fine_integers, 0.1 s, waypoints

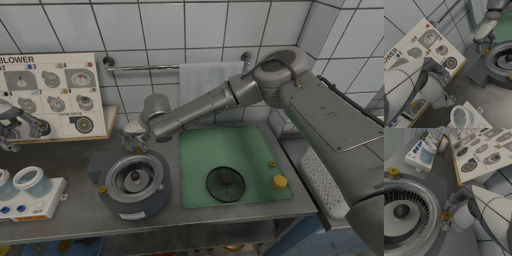R 613 163 117, -1 -1 -100, 38 92 -1, 31, tips 15 27 134, 26 74 136, 7 74 136, -11 44 70. L 530 438 278, 0 0 -100, -94 34 0, 40, tips 14 -22 134, 25 -79 135, 7 -79 135, -11 -43 71. Base. Camera 138 -4 660, 72 -7 -69, -9 -100 0
61304,16283,11697,-6149,-30757,164,3064,1466,2690,13423,2608,7357,13558,698,7392,13573,-1064,4360,7039,53029,43752,27799,18028,-25725,34,4020,1397,-2239,13375,2519,-7880,13503,691,-7879,13510,-1097,-4310,7139,0,0,0

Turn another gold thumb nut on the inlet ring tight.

61650,16300,11796,-2758,-31235,56,3041,1455,2719,13422,2609,7429,13562,700,7387,13570,-1068,4327,7051,53008,43775,27790,17925,-25817,21,4057,1363,-2145,13405,2515,-7875,13505,694,-7873,13513,-1101,-4294,7002,70,-65,2
